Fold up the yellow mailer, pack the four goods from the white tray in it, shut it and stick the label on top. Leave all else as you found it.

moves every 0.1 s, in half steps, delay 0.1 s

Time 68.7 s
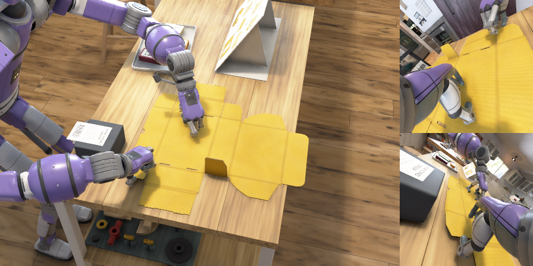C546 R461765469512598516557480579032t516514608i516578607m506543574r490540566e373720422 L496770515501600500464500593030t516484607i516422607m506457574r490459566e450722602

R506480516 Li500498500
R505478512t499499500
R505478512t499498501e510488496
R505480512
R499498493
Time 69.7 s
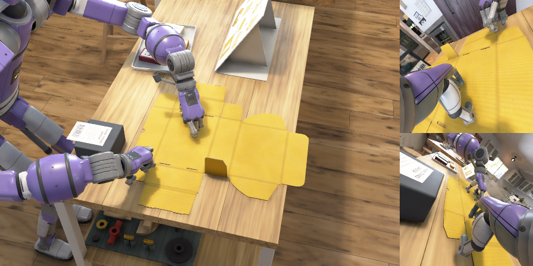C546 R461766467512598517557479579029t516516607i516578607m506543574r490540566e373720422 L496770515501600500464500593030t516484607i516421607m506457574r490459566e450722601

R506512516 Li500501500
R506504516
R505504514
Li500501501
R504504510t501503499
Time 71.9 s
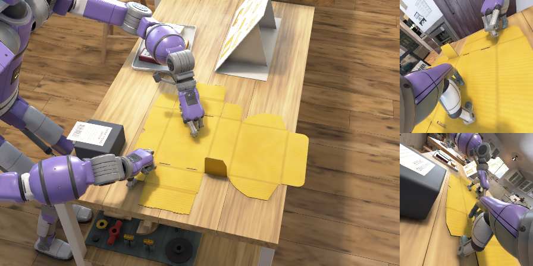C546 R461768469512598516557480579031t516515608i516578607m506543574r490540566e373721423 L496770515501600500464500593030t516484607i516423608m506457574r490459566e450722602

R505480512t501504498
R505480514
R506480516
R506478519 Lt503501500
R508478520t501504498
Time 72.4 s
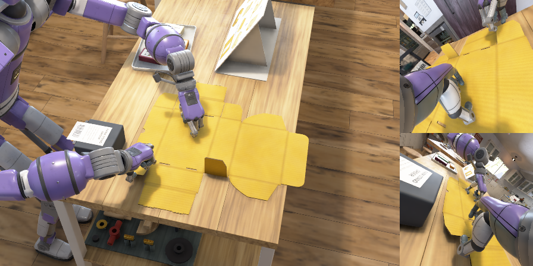C546 R462762470512598516557480579030t516515607i516578607m506543574r490540566e374720422 L496770516501600500463500593030t516484607i516422607m506457574r490459566e450722602

R507480523t501504498
R509484522
R504502504
R498528483e490498498 Lt503501500
R496550471
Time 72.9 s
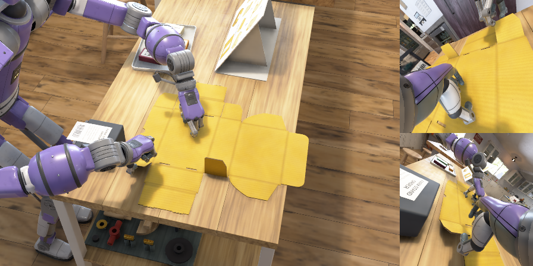C546 R462759471512598516557480580027t517518606i516578607m506543574r490540566e375718422 L496770516501600500463500593029t516484607i516422607m506457574r490459566e450722602

R497560473t499500499
R499548490t499499500
R503528503500500500500t499498500
R505512512t499497501
R505504514
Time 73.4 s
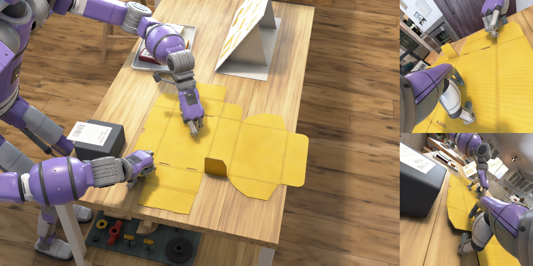C546 R461769468512598517557479579027t516518606i516578607m506543574r490540566e373721423 L496770516501600500464500593029t516484607i516422607m506457574r490459566e450722602

R505500512t500498501
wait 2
Li499501501
hold
Lt502501501
R503504497 L496522501
R502506496
Rt500499500
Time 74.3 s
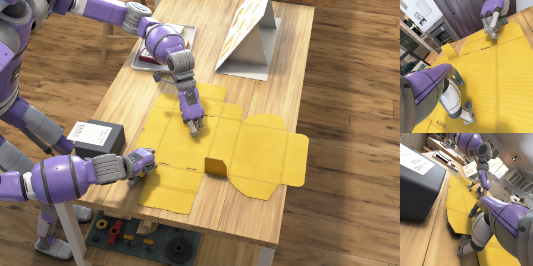C546 R462769470512598517557479579029t516516607i516578607m506543574r490540566e374721423 L496770516501600500463500593029t516484607i516422608m506457574r490459566e450722602

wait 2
R504504507t500498500 Lt501501501
R505502514 Li500500501
R506490522
R507474526t500499500
R511456533t500500499
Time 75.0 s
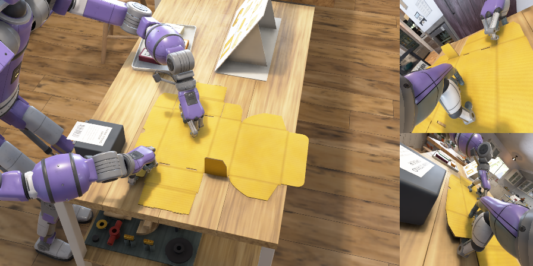C546 R462768473512598516557480579030t516515607i516578607m506543574r490540566e375722424 L496770516501600500463500593029t516484607i516422608m506457574r490459566e450722602

R512448540t500501500 Lt500501501
R515454549
R517468560
R518484567
R519504569e541512522
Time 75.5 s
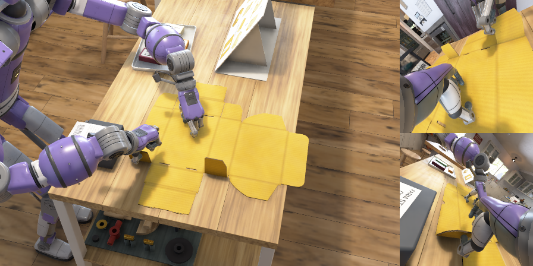C546 R465757484513598517557479579030t516516607i516578607m506543574r490540566e381721425 L496770516501600500463500593029t516484607i516422608m506457574r490459566e450722602

R518522565 Lt500501501
R516538556t500501499
R512550543 Lt499501501
R509552530t500500499
R505536517
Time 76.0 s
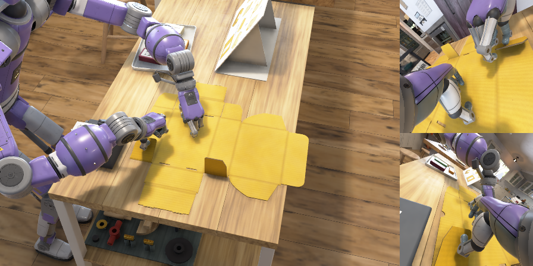C546 R469763500512598517557479579029t516517607i516578607m506543574r490540566e390726432 L496770516501600500463500593029t515484607i516422608m506457574r490459566e450722602

hold
hold
hold
R498478486t501499500 Li500499500
R493444469t501498500
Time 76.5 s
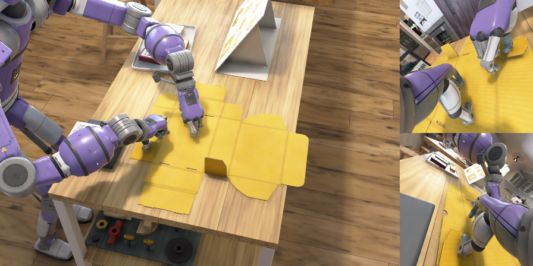C546 R470767502513598516557479579029t515517606i516578607m506543574r490540566e391728434 L495770516501600500463500593029t515484607i516422608m506457574r490459566e450722602

R492416450t501498500
R490412436t500499500
R498436412
R511470390
R521496378500506500500
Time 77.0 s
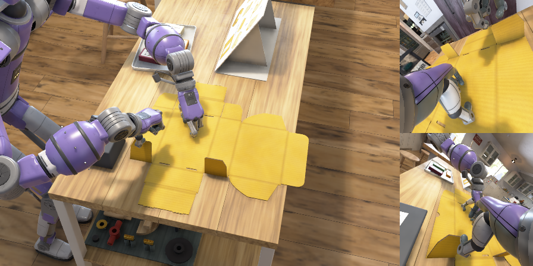C546 R468749488513598516557479579030t516516607i516578607m506543574r490540566e386719426 L495770516501600500463500593029t515484607i516422607m506457574r490459566e450722602

R527506375499512499500e477480483
R532518378496518498500
R538526384494524497500 Li500500501
R540536393496524496500 Lt500502501
R539544400495524494500
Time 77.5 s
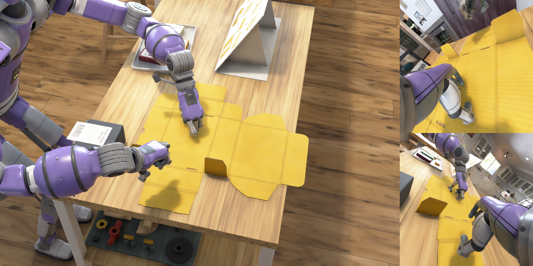C546 R475750456516598513566479572030t516516607i516578607m506543574r490540566e381715422 L495770516501600500463500593029t515484607i516422607m506457574r490459566e450722602

R529562428494518497500
R519574458496510498500
R509570481
R503550492
R501532499 Lt500501501
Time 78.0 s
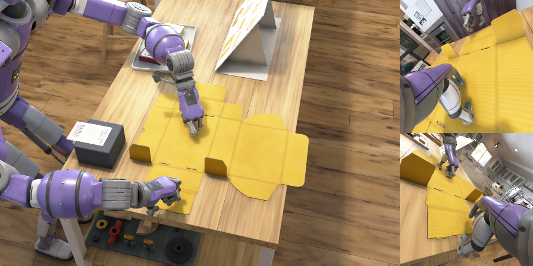C546 R481765439520598508574479564030t516516607i516578607m506543574r490540566e382720425 L495770515501600500463500593029t515484607i516423607m506457574r490459566e450722602

R503518503
R508510509
R511508515e507498502
R513506515
R512506513t501500500
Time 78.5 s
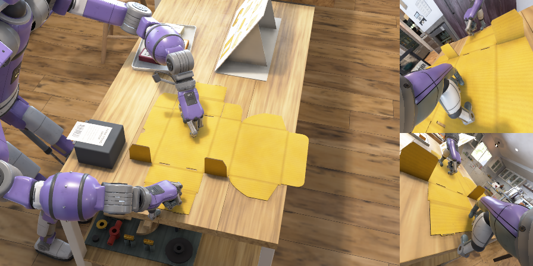C546 R481769440520598508574479564030t515516607i516578607m506543574r490540566e383722426 L495770516501600500463500593029t514484607i516422607m506457574r490459566e450722602

R509506510
Li499499501
hold
Rt501501500
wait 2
R503502506
R504498507
R504494507t502501499
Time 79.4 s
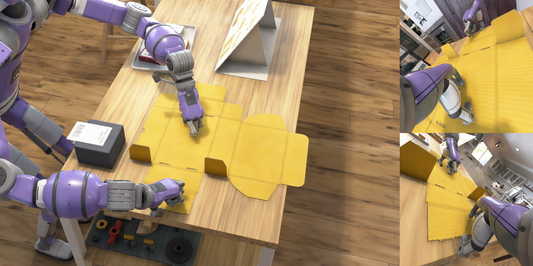C546 R483769442520598507574480564030t515516607i516578607m506543574r490540566e384721426 L495770516501600500463500593029t514484607i516422607m506457574r490459566e450722602

R504488507
R505484509t503502499
R505482509t503502499
R505480512 Li500498501
R506480513
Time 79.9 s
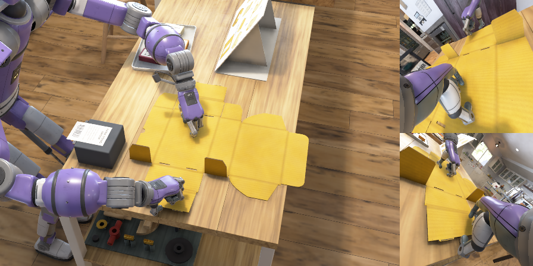C546 R483766442520598507574480564030t515515607i516578607m506543574r490540566e384720426 L495770515501600500463500593029t514484607i516423607m506457574r490459566e450722602

R508478517t504502498
R508480520t504503498
R507480523
R509482524 Lt501500501
R510484529
